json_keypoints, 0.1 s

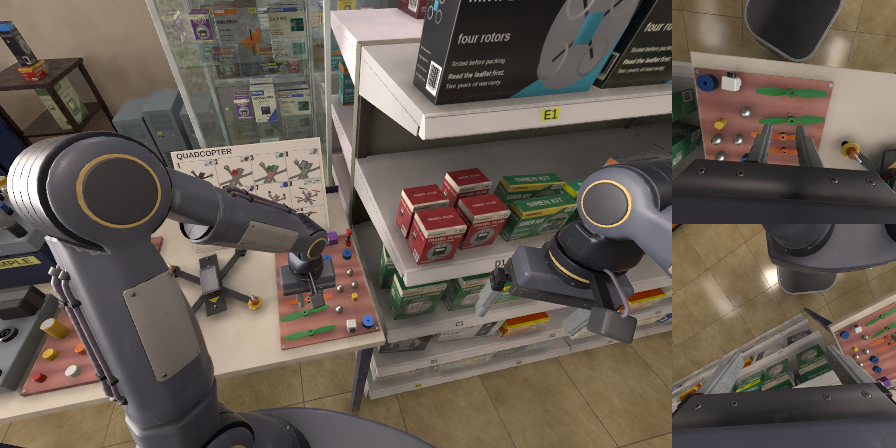R 307 -205 305, 0 0 -100, 0 100 0, 110. L 378 156 86, 0 1 -100, -42 91 1, 31. Base. Camera 50 18 701, 68 16 -72, 23 -97 0
{"right": {"points": [307.4, -204.7, 424.8, 307.2, -269.8, 304.9, 307.2, -139.8, 304.7]}, "left": {"points": [377.4, 155.2, 206.0, 366.8, 179.2, 86.2, 388.3, 133.2, 85.8]}, "base": [0.0, 0.0, 0.000]}

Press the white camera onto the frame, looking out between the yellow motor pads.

{"right": {"points": [307.4, -205.2, 424.6, 307.3, -270.2, 304.6, 307.3, -140.2, 304.5]}, "left": {"points": [373.8, 98.3, 197.8, 364.4, 121.3, 77.7, 383.9, 75.1, 77.8]}}
